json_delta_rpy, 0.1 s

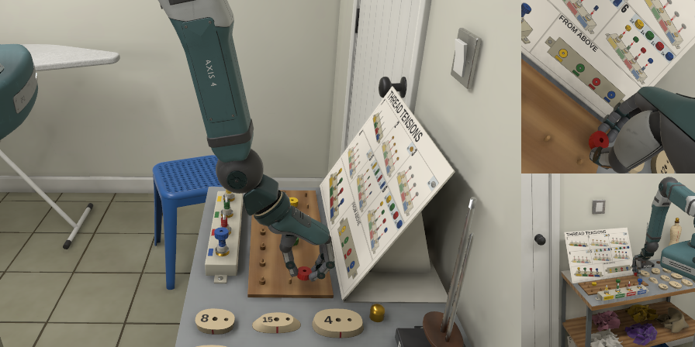R 585 -166 44, 0 0 -100, 95 -33 0, 19, tips 15 27 124, 21 63 126, 4 60 125. Camera 329 -836 615, 22 86 -46, 97 -25 0

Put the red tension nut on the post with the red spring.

{"arm": {"position": {"x": -10.7, "y": 16.9, "z": 8.6}, "rotation": {"roll": -0.1, "pitch": 0.0, "yaw": 1.1}, "grip": 0.04}}
